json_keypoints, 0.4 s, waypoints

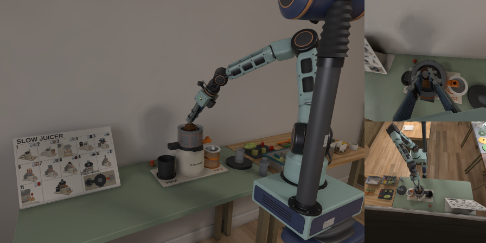R 608 127 1046, 55 21 -81, 36 -93 0, 19. Base. Camera -467 737 1401, 85 -44 -29, -46 -89 1
{"arm": {"points": [541.3, 101.9, 1142.5, 600.7, 145.3, 1045.8, 614.6, 109.0, 1045.9]}, "base": [0.0, 0.0, 0.000]}

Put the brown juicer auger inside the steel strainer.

{"arm": {"points": [540.9, 101.1, 1134.6, 601.9, 140.1, 1037.8, 612.5, 112.6, 1037.8]}, "base": [-0.2, 0.1, 0.000]}
